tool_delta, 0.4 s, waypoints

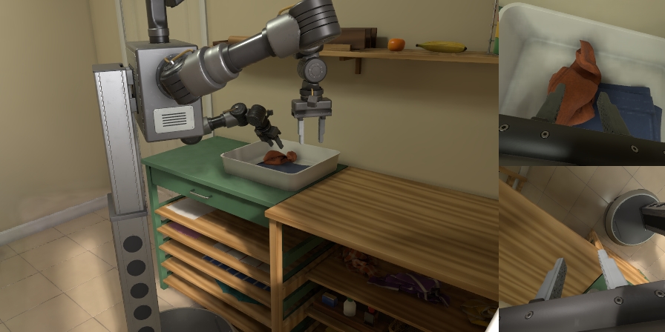R 173 372 1260, 0 100 0, -99 0 -12, 48. L 104 594 1936, 42 79 45, 73 0 -69, 50. Base. Camera 704, -1 34 94, 100 4 0

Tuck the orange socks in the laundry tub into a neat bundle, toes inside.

R500500500 L528497486500470500500
